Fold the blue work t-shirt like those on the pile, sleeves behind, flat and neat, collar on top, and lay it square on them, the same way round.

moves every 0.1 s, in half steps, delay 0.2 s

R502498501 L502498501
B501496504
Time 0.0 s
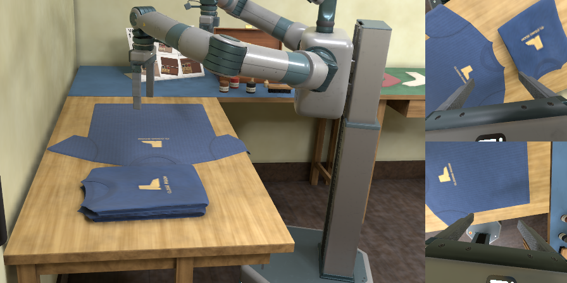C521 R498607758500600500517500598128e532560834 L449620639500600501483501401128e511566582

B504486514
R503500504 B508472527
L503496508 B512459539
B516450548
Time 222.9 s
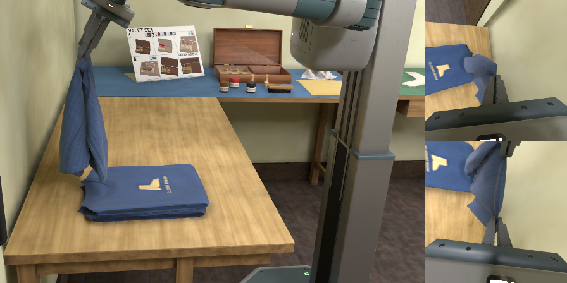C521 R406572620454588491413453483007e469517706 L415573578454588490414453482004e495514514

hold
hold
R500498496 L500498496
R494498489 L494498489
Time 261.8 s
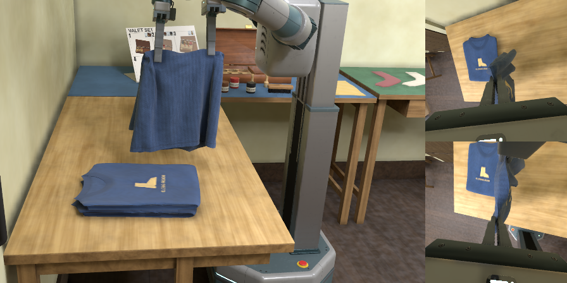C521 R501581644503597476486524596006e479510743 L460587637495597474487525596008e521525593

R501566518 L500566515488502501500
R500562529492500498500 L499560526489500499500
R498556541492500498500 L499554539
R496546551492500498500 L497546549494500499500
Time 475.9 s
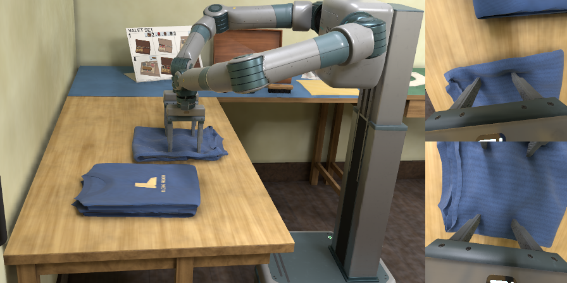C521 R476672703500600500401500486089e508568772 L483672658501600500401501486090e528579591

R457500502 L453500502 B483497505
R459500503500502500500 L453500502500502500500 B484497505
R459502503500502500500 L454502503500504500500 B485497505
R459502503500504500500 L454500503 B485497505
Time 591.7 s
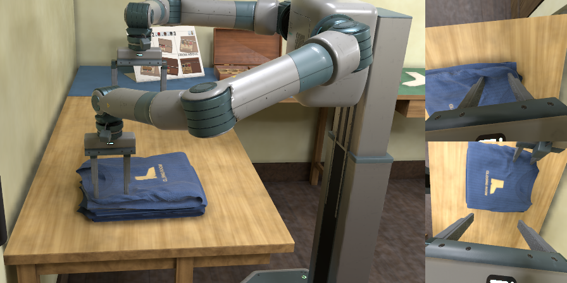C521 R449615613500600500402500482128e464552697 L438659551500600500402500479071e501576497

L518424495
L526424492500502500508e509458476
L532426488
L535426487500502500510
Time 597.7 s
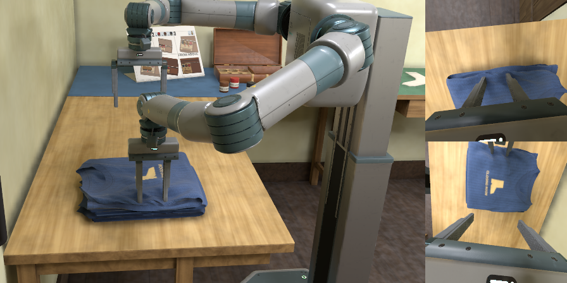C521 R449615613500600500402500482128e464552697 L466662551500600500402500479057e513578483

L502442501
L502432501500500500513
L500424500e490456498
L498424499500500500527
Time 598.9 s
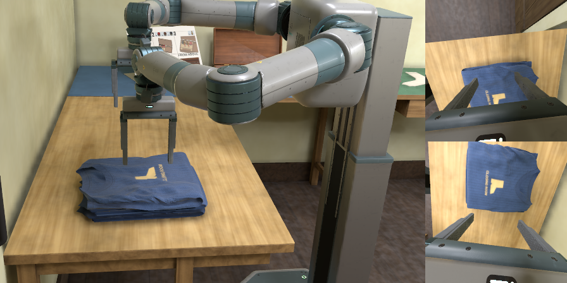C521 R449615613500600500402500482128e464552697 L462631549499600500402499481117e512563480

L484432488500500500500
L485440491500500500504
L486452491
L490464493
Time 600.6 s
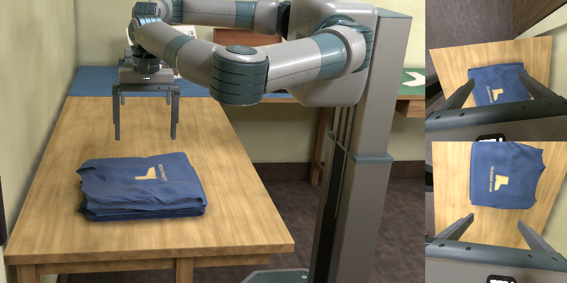C521 R454615621499600500402499482128e466553705 L463614545499600500402499482128e514553478

R565498588 L566490491
R565500588501502498500 L565492493
R565500588501502498500 L568492492499502497500
R564500589 L567490494
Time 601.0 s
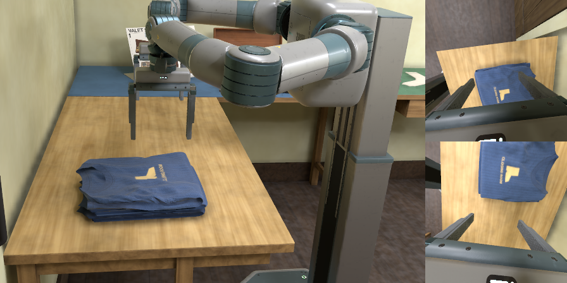C521 R463614634499600500401499483128e471553718 L473613544499600500401499483128e520552473

R564498589501502498500 L568490492500504500500
R565498588500504500500 L567490494
R565498588 L568492492
R564498585 L565492493
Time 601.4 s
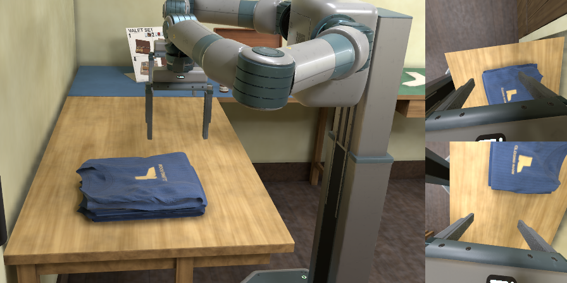C521 R473615648500600500401500484128e478554733 L483611543500600500401500484128e525551469

R559498578501502498500e562494575 L561492493499502497500
R552498568e557490566 L554492494
R541500554e549492551 L543494493
R532500541e538496537 L531494495
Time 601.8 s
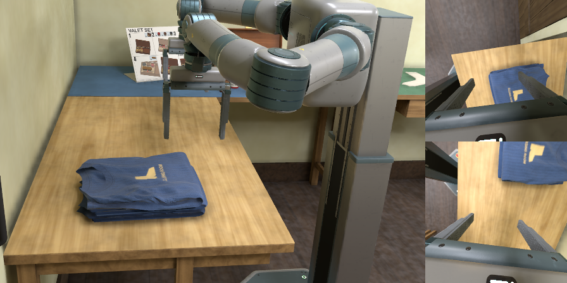C521 R483614662499600499401499485128e489554747 L493610541499600500401499485128e531551465

R521498525e522500524 L521496497
hold
hold
hold
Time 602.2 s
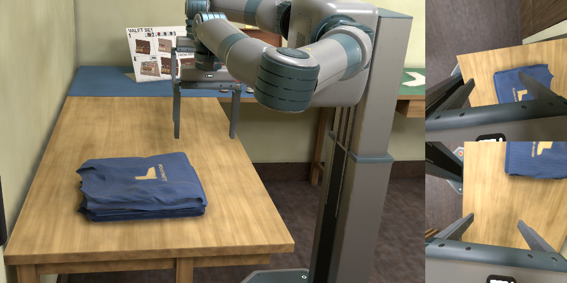C521 R489615669500600500401500486128e496552754 L499609541500600500401500486128e534550464

R502498501
hold
hold
hold
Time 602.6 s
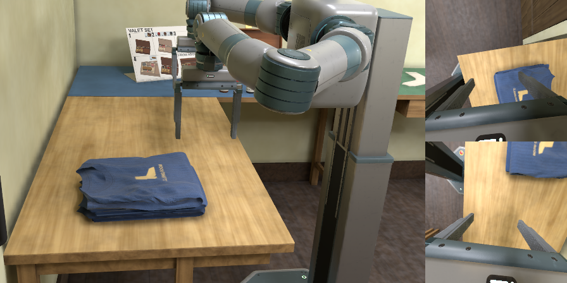C521 R489615670500600500401500486128e496552754 L500610540500600500401500486128e534551464

hold
L503500499
hold
hold
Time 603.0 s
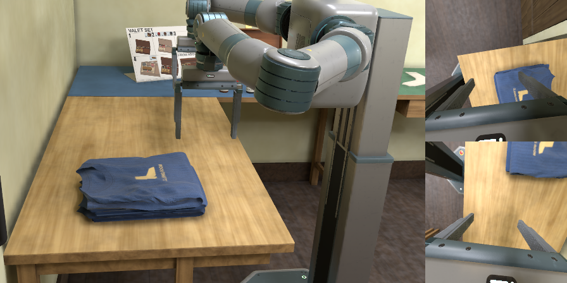C521 R489614670500600500401500486128e496552754 L500610540500600500401500486128e534551464

hold
hold
hold
hold
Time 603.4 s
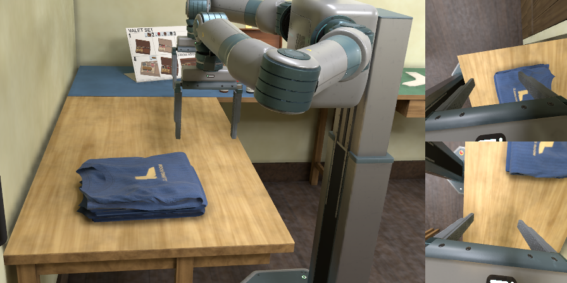C521 R489615670500600500401500486128e496552754 L500610540500600500401500486128e534551464

done
